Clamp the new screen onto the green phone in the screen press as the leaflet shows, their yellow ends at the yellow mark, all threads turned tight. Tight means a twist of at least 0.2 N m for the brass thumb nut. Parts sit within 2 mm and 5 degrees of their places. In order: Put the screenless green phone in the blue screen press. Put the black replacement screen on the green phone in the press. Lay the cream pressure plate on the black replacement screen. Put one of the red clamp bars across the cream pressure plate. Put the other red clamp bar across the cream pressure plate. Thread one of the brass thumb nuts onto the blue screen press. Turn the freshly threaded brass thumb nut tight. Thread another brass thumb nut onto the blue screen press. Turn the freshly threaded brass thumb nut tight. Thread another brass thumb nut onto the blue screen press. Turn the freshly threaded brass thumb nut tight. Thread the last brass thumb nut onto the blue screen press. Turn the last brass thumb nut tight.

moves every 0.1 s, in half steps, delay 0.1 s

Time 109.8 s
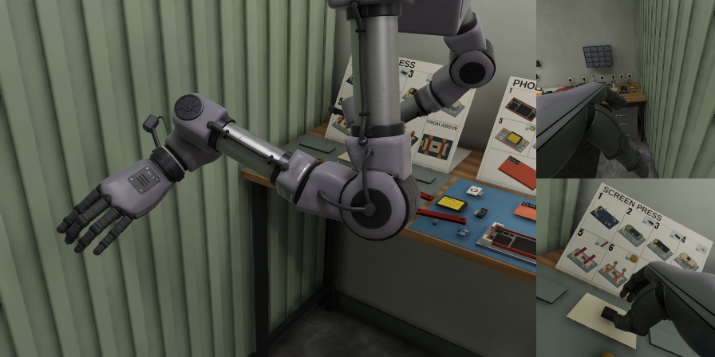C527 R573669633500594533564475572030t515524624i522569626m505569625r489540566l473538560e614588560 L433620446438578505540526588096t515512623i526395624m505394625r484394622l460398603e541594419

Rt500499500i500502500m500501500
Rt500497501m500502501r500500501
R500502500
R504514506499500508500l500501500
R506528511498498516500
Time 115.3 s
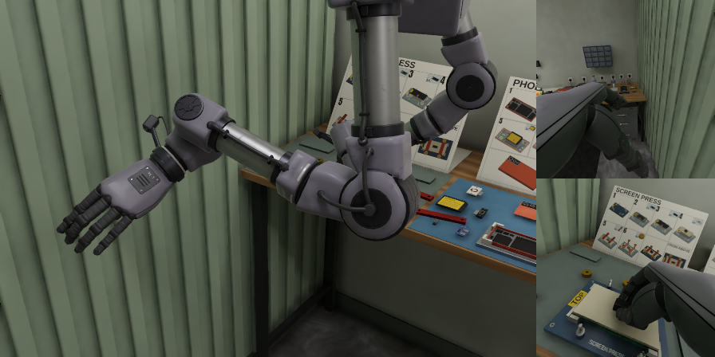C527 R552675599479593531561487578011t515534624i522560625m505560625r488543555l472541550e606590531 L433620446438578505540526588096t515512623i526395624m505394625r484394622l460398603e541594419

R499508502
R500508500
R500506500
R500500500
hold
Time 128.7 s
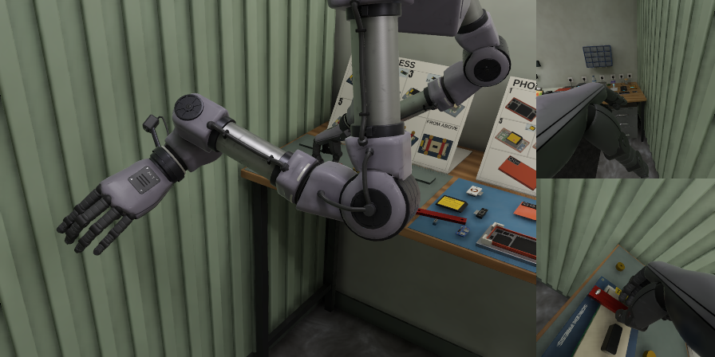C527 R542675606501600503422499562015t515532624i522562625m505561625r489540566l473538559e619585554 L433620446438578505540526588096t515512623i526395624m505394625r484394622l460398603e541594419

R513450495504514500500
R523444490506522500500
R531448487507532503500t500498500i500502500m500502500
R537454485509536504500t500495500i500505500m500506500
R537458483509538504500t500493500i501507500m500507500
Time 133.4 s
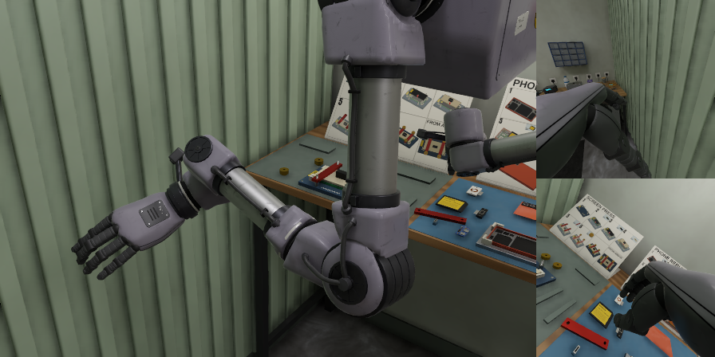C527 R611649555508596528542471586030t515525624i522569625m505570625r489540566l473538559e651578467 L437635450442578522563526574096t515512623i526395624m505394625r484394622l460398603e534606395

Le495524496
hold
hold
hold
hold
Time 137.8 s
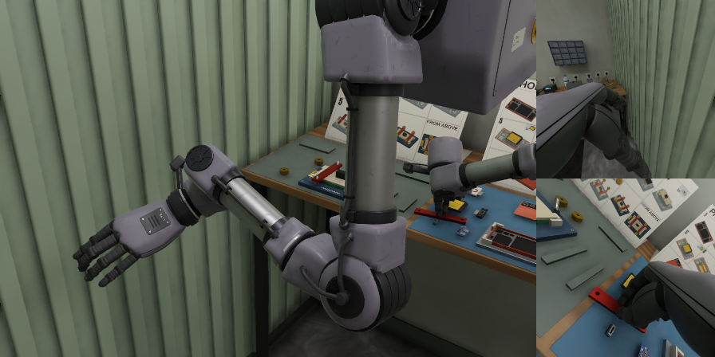C527 R609682560504600498543500590004t514535624i521553625m505556626r489540562l473538556e647597486 L437637450442578522562526574096t515512623i526395624m505394625r484394622l460398603e534611394

hold
Rr500501497l500500498
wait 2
R501500498r500501498l500501498
R501496498
R500474500502500501500
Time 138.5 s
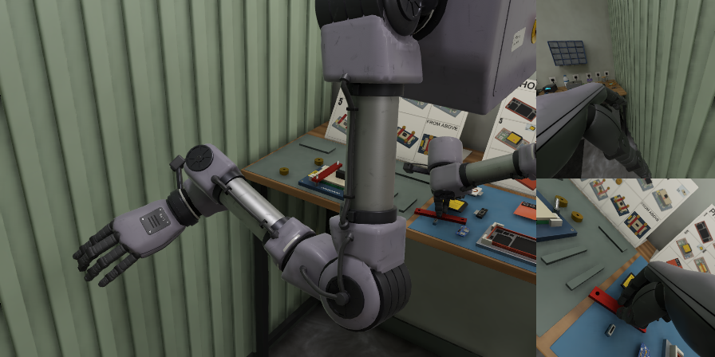C527 R609682560504600498543500590004t514536624i521553625m505556626r488542557l473538553e648597486 L437637450442578522562526574096t515512623i526395624m505394625r484394622l460398603e534611394

R497448501
R491426507504492502500r500501499l500501499
R482422512502484501500
R468446521503474499500
R456476529501466498500
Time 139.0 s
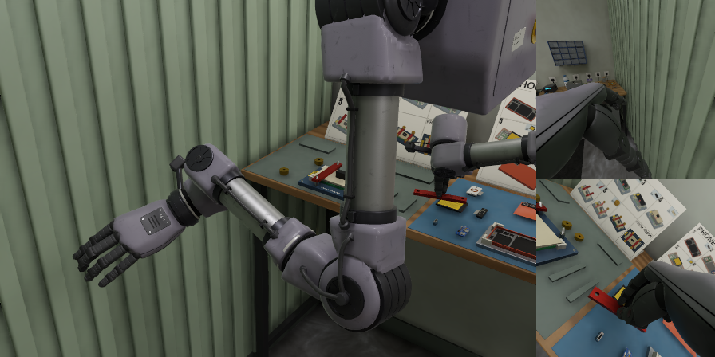C527 R606667562503600501536498593004t514536624i521553625m505556625r488543555l472539551e652593485 L437637450442578522563526574096t515512623i526395624m505394625r484394622l460398603e534611394

R450496533498462499500
R451498534498460499500
R452500532500462500500
R450500532500462500500
R450500532498462499500
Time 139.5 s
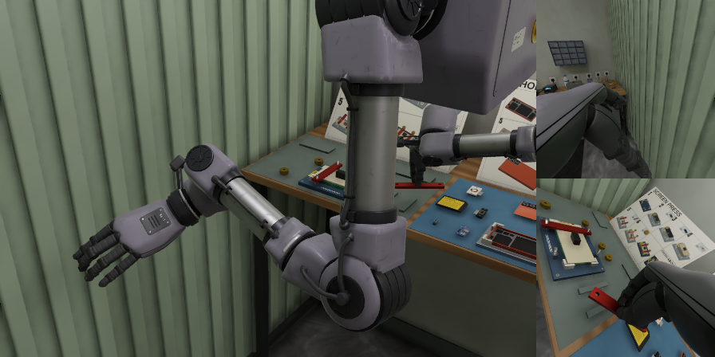C527 R595665569504600501505499600004t514536624i521553625m505556625r488543555l472539551e651596491 L437637450442578522562526574096t515512623i526395624m505394625r484394622l460398603e534611394

R452498532498462499500
R452498532498462499500
R452498532500462500500
R450500533499462502500
R452500532499462502500
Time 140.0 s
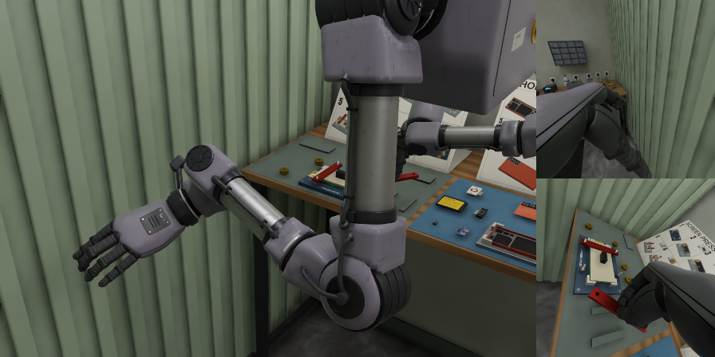C527 R580665578505600502467500594004t514536624i521553625m505557625r488543555l472539551e648601502 L437637450442578522562526574096t515512623i526395624m505394625r484394622l460398603e534611394

R452498532499462502500
R452498532500460500500
R452498532500462500500
R453500530500464500500
R456500529500464500500
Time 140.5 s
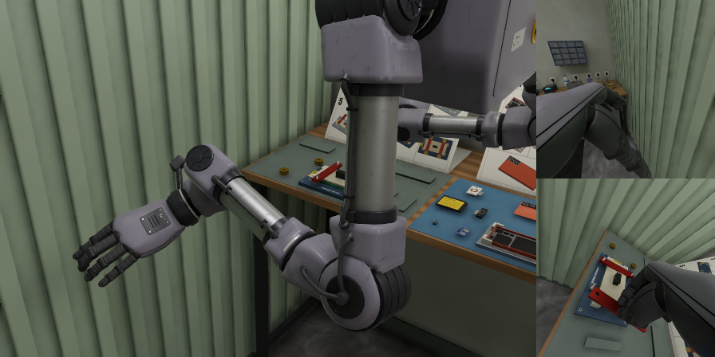C527 R568665587504600503436500577004t514536624i521553625m505557625r488543555l472539551e644604514 L437637450442578522562526574096t515512623i526395624m505394625r484394622l460398603e534611394

R461502527501468503500
R473510519501478503500
R482516512500486500500
R490514504
R495506502500496500500
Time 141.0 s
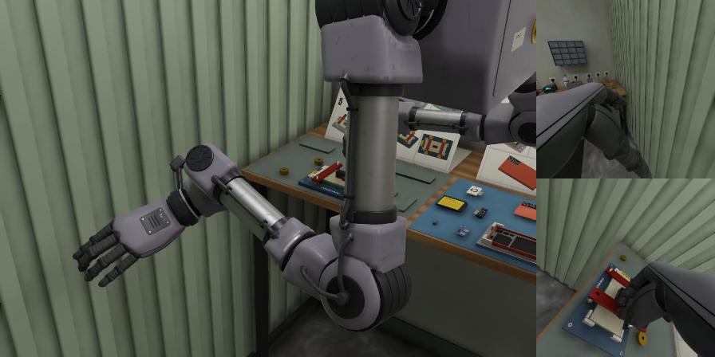C527 R560668592503600504421500561004t514536624i521553625m505557625r488543555l472539551e638606523 L437637450442578522562526574096t515512623i526395624m505394625r484394622l460398603e534611394

R500502500
hold
hold
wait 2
R500500500499502502500
R500504500497502503500
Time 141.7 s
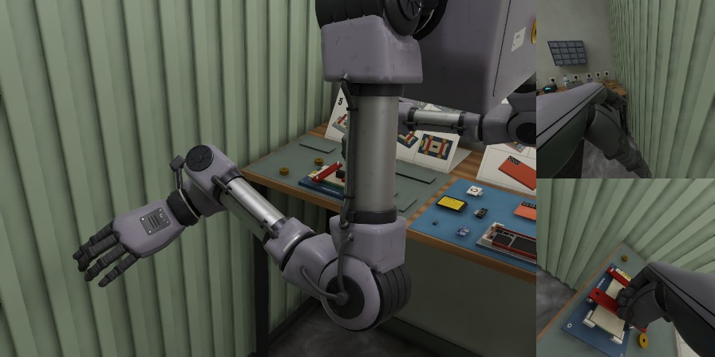C527 R559668592503600504421500561004t514536624i521553625m505557625r488543555l472539551e637607523 L437637450442578522562526574096t515512623i526395624m505394625r484394622l460398603e534611394

R502508501497502503500
R501508503
R500510500
R500512500
R500512500
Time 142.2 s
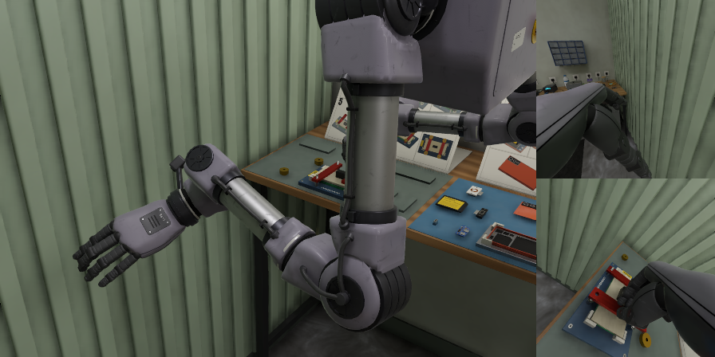C527 R559670593501600502421499562004t514536624i521553625m505557625r488543555l472539551e637607523 L437637450442578522562526574096t515512623i526395624m505394625r484394622l460398603e534611394

R500510500
R500510500
R500512500
R500512500
R500510500
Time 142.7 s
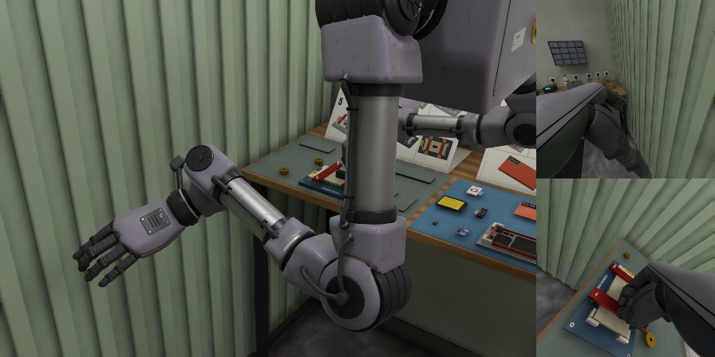C527 R559673592501600502421499562004t514536624i521553625m505557625r488543555l472539551e636607523 L437637450442578522562526574096t515512623i526395624m505394625r484394622l460398603e534611394

R500510500
R500510500
R500500500
hold
R500500500
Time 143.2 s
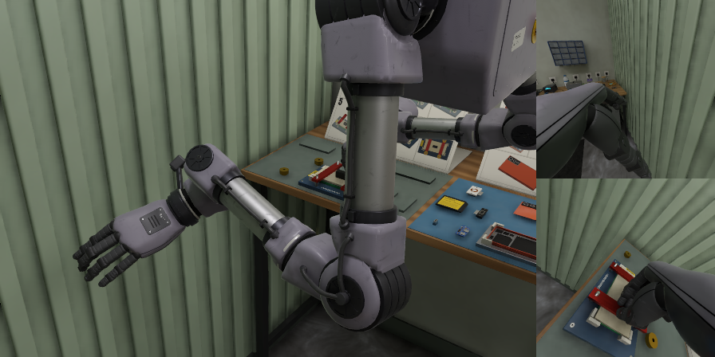C527 R559675593501600503421499562004t514535624i521552625m505556625r488543555l472539551e635608522 L437637450442578522562526574096t515512623i526395624m505394625r484394622l460398603e534611394

hold
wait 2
R500502500497500503500
R501504503494500504500m500493497l500501500
R501504503495500502500t502510497i500498499m500496498r500499502l500500502
R502506501497500501500t501503499i500504500m500501500r500497506l500499504
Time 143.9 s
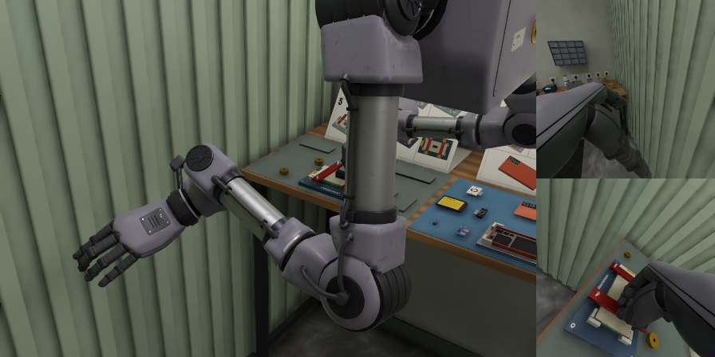C527 R559675593499600501421499562004t514535624i521552625m505556625r488543555l472540551e636607523 L437637450442578522562526574096t515512623i526395624m505394625r484394622l460398603e534611394

Rt501498500i501508500m500505500r500499507l501497506
Rt501497500i501509500m500506500r500500507l501498506
Ri501506501m500507501r500500506l500499505
Rm500508502
R500502500m500509503r500499502
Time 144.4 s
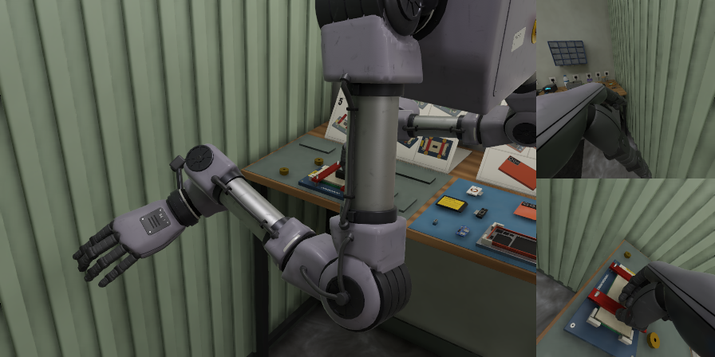C527 R559675593498600500421499562011t515533624i522561625m505556623r489541564l473537558e636607524 L437637450442578522562526574096t515512623i526395624m505394625r484394622l460398603e534611394

R500496500m500509503
R504474502506500500500m500508503
R510450508516500502500m500507503
R531452524524500505500m500500501
R551468538529498509500t500498500i500502500m500499499
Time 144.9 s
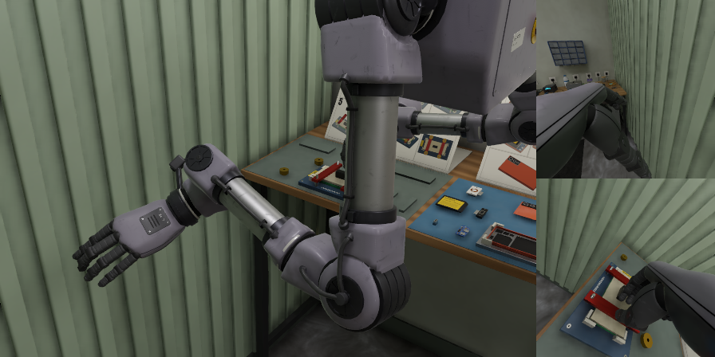C527 R560669594498600505421495562017t515532624i522562626m505566626r489540566l473537560e640605524 L437637450442578522562526574096t515512623i526395624m505394625r484394622l460398603e534611394

R566490551526498506500t500494500i501506499m500501498
R566506555516498502500t500491500i501509500m500506499
R552520547509498499500t500490500i501510500m500508500
R539528536505500498500
R521524517
